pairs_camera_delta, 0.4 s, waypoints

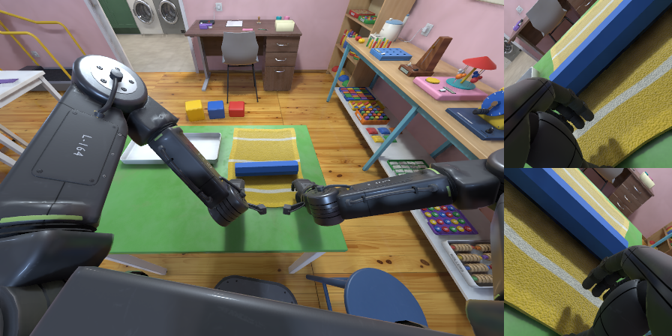R 149 99 572, 0 55 83, -1 -83 55, 50, tips 13 8 105, 17 71 105, 3 71 105, -11 72 102, -23 73 92. L -40 100 571, 0 56 83, 0 83 -56, 49, tips 13 -8 104, 18 -70 105, 3 -71 105, -10 -71 102, -23 -73 92. Base. Head 8 52. Camera 546, 0 -62 -78

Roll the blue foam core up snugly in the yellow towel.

R: position x=+0 y=+16 z=+21 grip=+1 thumb thumb_x=+0 thumb_y=+0 thumb_z=+0 index index_x=+0 index_y=+0 index_z=+0 middle middle_x=+0 middle_y=+0 middle_z=+0 ring ring_x=+0 ring_y=+0 ring_z=+0 little little_x=+0 little_y=+0 little_z=+0 | L: position x=+0 y=+17 z=+21 rotation rx=+0.0 ry=+0.0 rz=+0.0 grip=+1 thumb thumb_x=+0 thumb_y=+0 thumb_z=+0 index index_x=+0 index_y=-1 index_z=+0 middle middle_x=+0 middle_y=+0 middle_z=+0 little little_x=+1 little_y=+0 little_z=+0 | base forward=+0 left=+0 turn_left=+0.0
